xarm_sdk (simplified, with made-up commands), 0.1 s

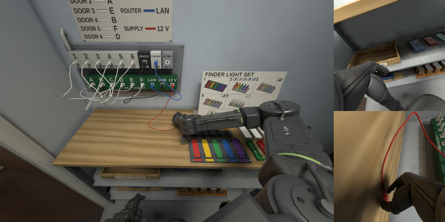R 539 -312 832, 35 -61 -71, 87 50 0, 12, tips 13 22 104, 13 57 105, 5 36 62, -8 34 55, -18 33 50. L 265 16 661, -23 -32 -92, -97 13 20, 81, tips 13 10 103, 18 -89 104, 3 -90 105, -11 -90 102, -24 -88 86. Base. Head -24 40. Camera 129 -36 1326, 70 -31 -64, -41 -91 0
right.set_servo_cartesian([538.5, -311.8, 832.3, -180.0, 45.1, 120.1])
right.set_gripper_position(124)
right.move_thumb(13.1, 22.2, 104.2)
right.move_index(12.9, 56.8, 105.0)
right.move_middle(5.4, 36.3, 61.9)
right.move_ring(-8.2, 34.0, 55.3)
right.move_little(-18.3, 33.0, 49.7)
left.set_servo_cartesian([264.6, 16.2, 661.3, 167.6, -19.9, -93.4])
left.set_gripper_position(850)
left.move_thumb(12.7, 10.3, 103.3)
left.move_index(17.7, -89.0, 104.3)
left.move_middle(3.3, -89.5, 105.3)
left.move_ring(-10.5, -90.1, 102.1)
left.move_little(-23.7, -87.9, 85.7)
base.move(0.0, 0.0, 0.0)
head.move(-24.1, 40.0)

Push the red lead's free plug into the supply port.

right.set_gripper_position(76)
right.move_thumb(13.1, 26.2, 104.2)
right.move_index(12.9, 52.9, 105.0)
right.move_middle(5.3, 36.4, 62.1)
right.move_ring(-8.2, 34.7, 55.1)
right.move_little(-17.8, 33.2, 49.0)
left.set_servo_cartesian([264.6, 16.2, 661.2, 167.5, -19.8, -93.4])
base.move(0.1, 0.0, 0.0)
head.move(-24.0, 40.0)
